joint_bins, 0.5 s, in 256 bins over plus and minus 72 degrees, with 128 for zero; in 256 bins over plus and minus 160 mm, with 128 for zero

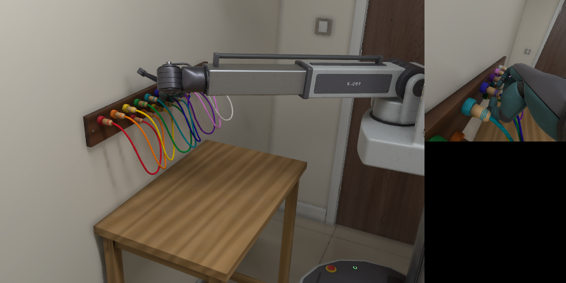R joints -38 94 273 -64 -103 125, 752 302 313, 50 -31 -81, -2 -94 34, 11, tips 17 27 104, 18 70 105, 6 36 87, -9 31 78, -18 32 70. Torso joints 703. Base. Camera 50 1506 784, 37 -83 -42, -91 -41 1

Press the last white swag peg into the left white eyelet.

128 128 128 128 128 128 17 128 131 127 128 125 128 128 128 128 128 128 128 128 128 128 128 128 128 128
